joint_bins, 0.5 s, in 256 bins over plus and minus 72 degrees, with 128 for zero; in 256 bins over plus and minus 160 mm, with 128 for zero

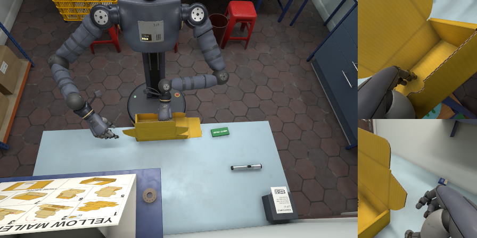R joints 36 52 -34 101 79 -54 13, 563 -201 139, -3 47 -88, 93 34 15, 30, tips 15 16 124, 15 78 125, 6 43 74, -10 41 66, -22 39 60. L joints 47 28 -82 115 8 -85 75, 465 34 8, 11 4 -99, -99 13 -10, 96, tips 15 12 123, 21 -105 124, 4 -111 124, -13 -107 122, -28 -104 102. Torso joints 690. Base. Camera 984 15 1071, -45 9 -89, 9 99 6

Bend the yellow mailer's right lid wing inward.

125 127 127 138 125 129 135 79 128 128 128 128 128 128 128 128 128 128 128 128 128 128 128 128 128 128 128 128 127 128 237 129 127 128 128 128 128 127 131 128 128 128 128 128 128 128 128 128 128 128
